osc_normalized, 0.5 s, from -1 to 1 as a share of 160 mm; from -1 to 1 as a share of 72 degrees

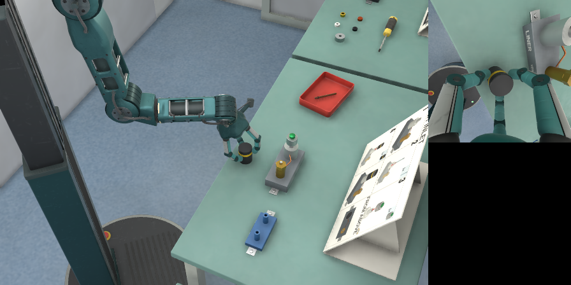R 434 -62 42, 29 -17 -94, -3 -98 18, 39, tips 0 -28 153, 24 14 153, -25 14 153. Base. Camera 85 -1066 1272, 16 65 -75, 95 -30 -5

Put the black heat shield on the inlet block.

[0.005, 0.000, 0.169, 0.000, 0.000, 0.000, 0.70, 0.000, 0.021, -0.011, -0.037, -0.019, -0.019, 0.034, -0.017, -0.015, 0.000, 0.000, 0.000]
